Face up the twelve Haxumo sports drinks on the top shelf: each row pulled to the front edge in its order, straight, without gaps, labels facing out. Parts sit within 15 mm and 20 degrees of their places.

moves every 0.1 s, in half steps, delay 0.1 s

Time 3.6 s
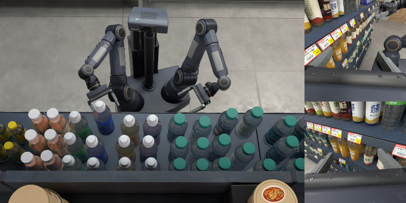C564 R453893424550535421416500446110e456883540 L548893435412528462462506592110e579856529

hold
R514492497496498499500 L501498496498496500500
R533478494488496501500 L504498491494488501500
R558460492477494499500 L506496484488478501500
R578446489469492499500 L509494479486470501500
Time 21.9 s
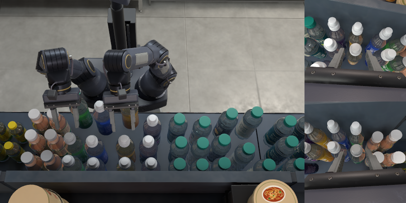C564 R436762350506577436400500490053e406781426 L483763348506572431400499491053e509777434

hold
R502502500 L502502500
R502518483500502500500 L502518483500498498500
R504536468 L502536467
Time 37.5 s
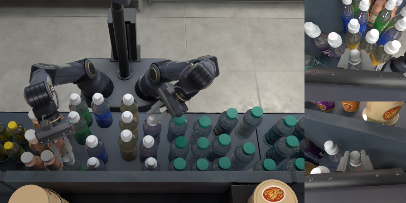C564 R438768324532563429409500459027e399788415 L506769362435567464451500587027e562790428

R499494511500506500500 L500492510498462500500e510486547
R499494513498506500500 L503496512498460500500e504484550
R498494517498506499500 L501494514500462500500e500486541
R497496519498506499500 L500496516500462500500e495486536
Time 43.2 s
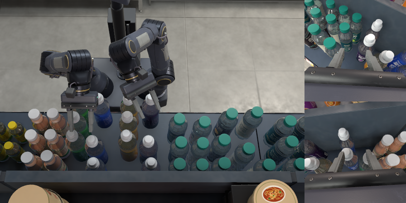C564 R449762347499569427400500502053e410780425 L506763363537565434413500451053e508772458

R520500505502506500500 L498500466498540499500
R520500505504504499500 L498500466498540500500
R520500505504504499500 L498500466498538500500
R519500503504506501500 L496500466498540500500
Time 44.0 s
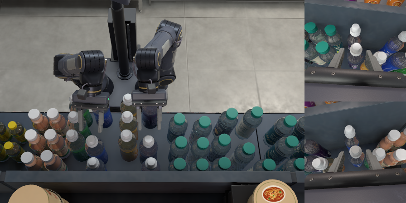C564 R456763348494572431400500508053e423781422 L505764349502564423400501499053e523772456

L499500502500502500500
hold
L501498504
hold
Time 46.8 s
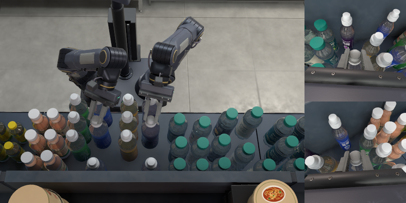C564 R457769360468572439411499545027e427779427 L505768360480563425403500526027e545775461

R498506525500520500500e523490535 L498508525498514500500
R497504513500514500500e515496519 L497504513500510500500e528514495
Re508500506 L496500507e511506493
Le503504497
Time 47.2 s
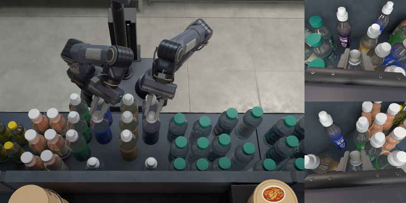C564 R457770364461572443417499556027e431776434 L506770364474563427406500534027e554778462

R497496503498500500500
L499496504498500500500
hold
hold
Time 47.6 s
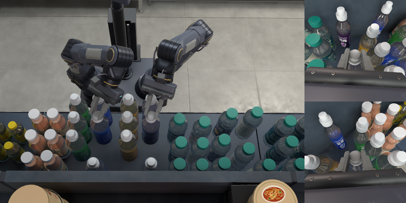C564 R457770364461572443417500556027e432776435 L505770364473563427406500534027e554778461

hold
hold
hold
R497496505 L495496505
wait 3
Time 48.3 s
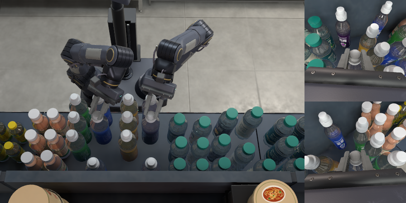C564 R457770364461572443417500556027e431776435 L505770364474563427406500534027e555778461

hold
R497500503500500500526 L499498502500500500526
hold
hold
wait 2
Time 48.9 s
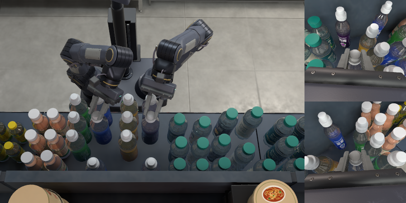C564 R457770364461572443417500556036e431776435 L505770364474563427406500534028e554778461

hold
hold
hold
R498490500500496500500 L498492500500498500500
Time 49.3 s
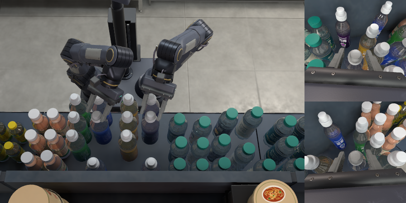C564 R457770364461572443417499556053e431776435 L505770364473563427406500534053e554778461

R497470495498488500500 L499472494500494500500
R497458486496480501500 L497458486498488500500
R496462476494470501500 L495460479498482500500
R494474468494464501500 L497474470498480500500
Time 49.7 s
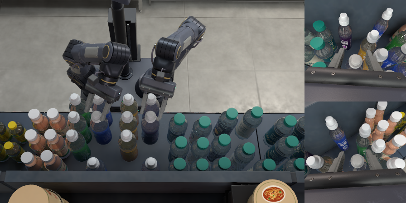C564 R457764362466571438412500548053e433777434 L505764362477563425404500529053e546775462

R493488463494460501500 L497488462498478500500e435488485
R496494458494460501500 L498494459496478501500e445492479
R498498457492460502500 L498498457496478501500e453494475
R498498457492460500500 L498498459498478499500e454496472
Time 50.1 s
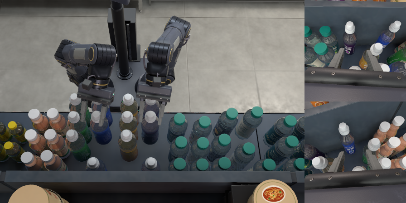C564 R456762353484568429402500522053e426776433 L505762354489562422401499514053e532772460

R494498460494460499500 L498500459498478499500e457498467
R494498460494460499500 L498498459498478500500e456502465
R496500458494460499500 L500498459496478501500e455504462
R498500459494460499500 L500500459498480500500e457506459
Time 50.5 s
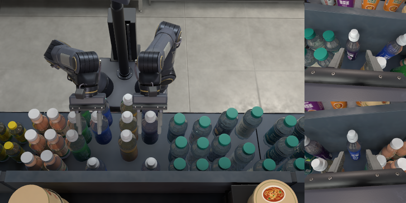C564 R455762344505565424400500494053e416776433 L505762344501561421400500498053e522772454

R498500459493460498500 L498500459498480499500e456510455
R496498460493460498500 L498500459498478499500e457512451
R494500460493462498500 L498500459498478499500e460516448
R497500462493464498500 L501502463498480500500e465518449
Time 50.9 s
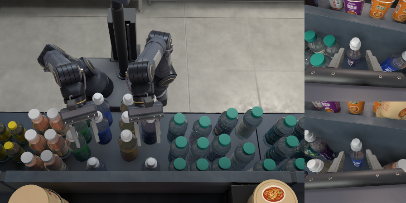C564 R455763335527562426406500466053e410778429 L504763336514560421401500483053e513773445

R499506471495472497500 L501506471498484500500e474516461
R500506484498482499500 L502506483498490500500e484510477
R501502496 L501502496e491506490
R502500501500496500500
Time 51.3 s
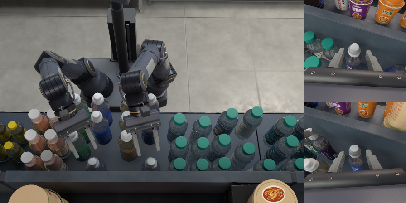C564 R454764329540559430413500450053e407781424 L504764329521559422404500473053e508776436

hold
hold
hold
hold
R503498503 L503498503
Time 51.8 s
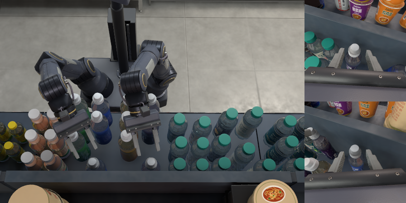C564 R454764329541559431414500449053e407782423 L504764330521559422404500473053e507776436

hold
L503498503
hold
hold
R513514485 L508516484500500498500
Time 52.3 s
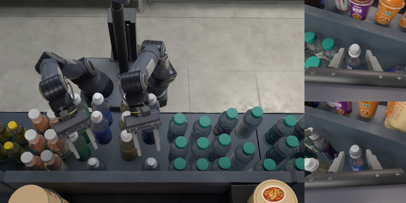C564 R455764329541559430414500449053e407782423 L504764330521559422404500474053e507776436

R520526466 L514530464
R523532461 L514532457
R517520475 L511522470
R510510491498502500500 L504508491
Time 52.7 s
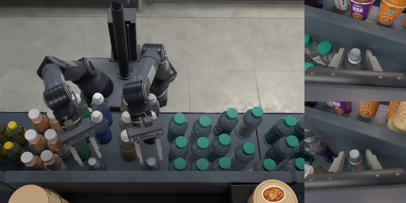C564 R458769322541559431414500449053e409783419 L507769322522559422404500473053e508777433

L500500502
hold
R499498504500500500460 L500500502500500500460
R500500502500500500460 L502500501500500500460
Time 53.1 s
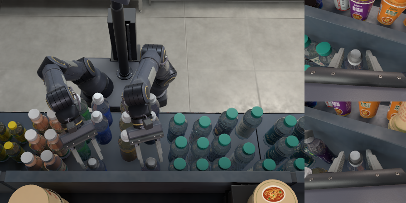C564 R459770322540559430413500450053e409784419 L507770322522559422404500474053e508778432

R500498502500500500460 L501500504500500500460
L501498504
R501498504500500500460 L501498504500500500460
R501500504500500500464 L501498504500500500467
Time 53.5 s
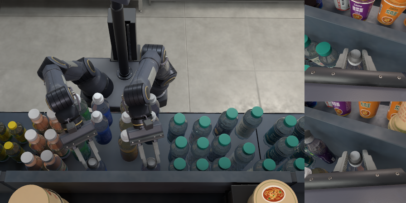C564 R459770322540559430413500450029e410784419 L507770322522559422404500474028e508778432

hold
hold
R499498502
R499494504 L501492506500494500500
R500488510500498500500 L500488510500488500500
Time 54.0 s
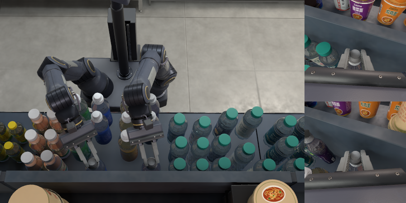C564 R459770322540559430413500450026e409784419 L507770322522559422404500473027e508778432

R500486527 L500484525498480500500
R501484545 L500486543498474500500
R499488562498498499500 L499490562498470499500
R499490570 L499492572500470498500
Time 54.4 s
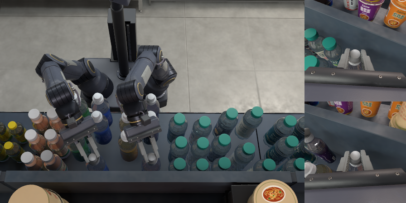C564 R459768327541559430414500449026e408782422 L507768327533559426409500459027e504778432

R499494570 L499494572500470500500
R503496569500498500500 L501496570500470500500
R503498563 L501500562500470500500
R501502553500498500500 L501502553498470500500
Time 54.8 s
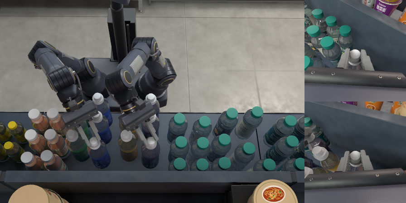C564 R459768341542559431415500448026e400779434 L507768341548559435419500441027e500777440

R500506535500498500500 L501506537500474500500
R501506520 L501508522500482498500
R502502508 L502504510500490498500
R501498506
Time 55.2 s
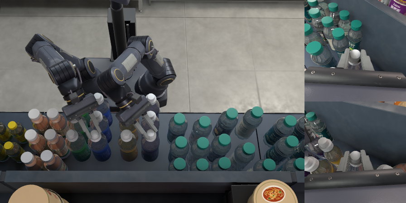C564 R459770346542559431415500447026e397777441 L507770347558559443430501429027e495778442

hold
hold
R501500504500498500526 L501500504500500500526
hold
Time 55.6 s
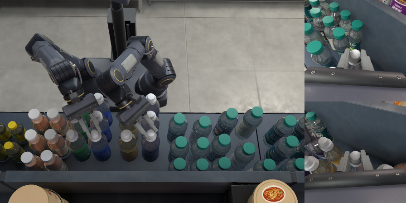C564 R459770346542559431415500447026e396777441 L507770347558559444430501428027e495778442

R503500503500500500500
R502500501 L500498502
hold
L502500501
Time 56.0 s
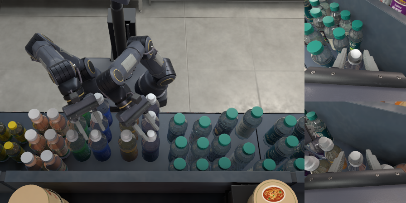C564 R459770347543559431415500447052e396777441 L507770347559558444430501428048e495778442

R501496504 L503496503500502500500
R500478510500504500500 L502478510500508502500
R501460520500508500500 L501460520500518502500
R502456541502512501500 L502456541501526504500
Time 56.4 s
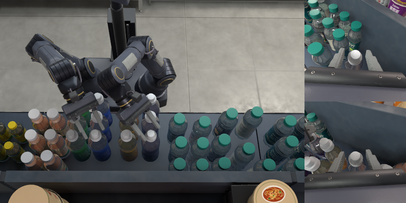C564 R459767347542559431414500449052e397777441 L507767348556559442428500431053e495778442

R503464561504514501540 L501462562501534504540
R501478578502516501540 L501478578503536503540e584472589
R500490584503516503540 L500492584505538503540
R500498584505516503540 L498500585504538501540
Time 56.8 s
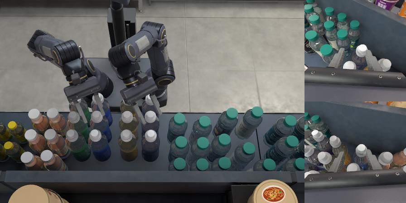C564 R459761360534561428409500457052e398776444 L507761360540561431414500450053e507773455

R500500584504516501540 L498500585504536501540
R499500587504518501539 L499500587504538501540
R499500589504516501500 L499500589505538503529
R501500588505516503500 L499502587507538502500
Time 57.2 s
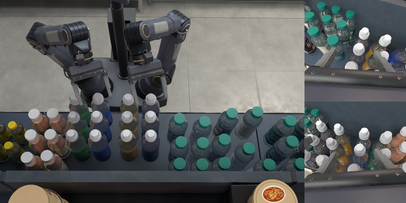C564 R458761377525563426405501469092e396775453 L506761378519563425403500475093e531772468

R499500587505516503500 L498502585506536501500
R498498585504516501500 L496500585506536501500e590536422
R498500583504516501500 L498500585504534501500e562532433
R498500568504514501500 L501498570504526499500e535522458
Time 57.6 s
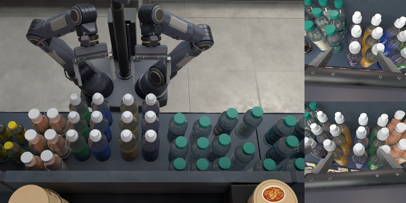C564 R458761395516565426402500480110e394775457 L506761395498565424400499502110e556779456

R497500548502510501500 L500498551504520499500e517514475
R498500525 L499498529e506506490
L500500510e502502500
L499500502502500500500e500498502
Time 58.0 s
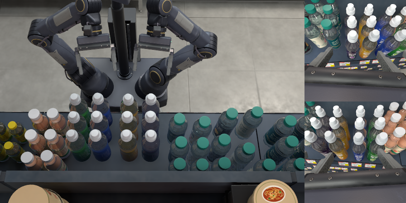C564 R458761403511566426401500485110e395775457 L506761403490567426401500514110e561782449

Le500500502
L500500502500500500500
L500498502
hold
